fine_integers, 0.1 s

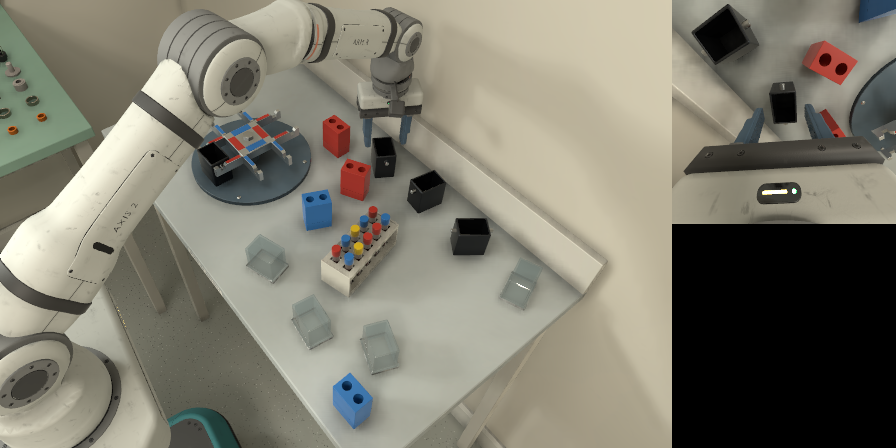R 733 186 84, 0 0 -100, -91 42 0, 58. Base. Camera 230 -432 818, 33 52 -79, 85 -53 1
73250,18556,8401,-16855,26487,9,5825,0,0,0

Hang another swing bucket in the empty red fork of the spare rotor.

73304,18660,6601,-16724,26510,-72,5825,-15,0,1
